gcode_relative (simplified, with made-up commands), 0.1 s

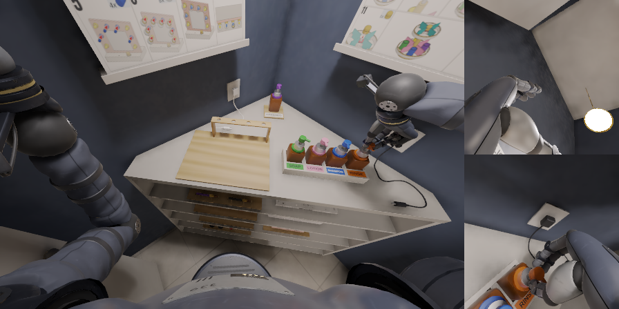R 444 -461 1021, 0 0 -100, 15 -99 0, 17, tips 15 28 124, 24 60 126, 6 59 125, -10 43 56, -22 42 51. L 343 219 1435, 32 -63 70, 21 -68 -71, 96, tips 15 12 123, 21 -106 124, 4 -106 125, -13 -107 122, -28 -104 102. Camera 125 -3 1394, 62 -3 -78, -4 -100 0

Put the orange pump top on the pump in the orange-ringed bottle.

T1 G91 G1 X0.0 Y0.0 Z0.0 A0.0 B0.0 C0.0 S26.3
T1 M100 (thumb) 0.0 -3.3 0.0
T1 M100 (index) 0.0 4.1 0.0
T1 M100 (middle) 0.0 4.7 -0.1
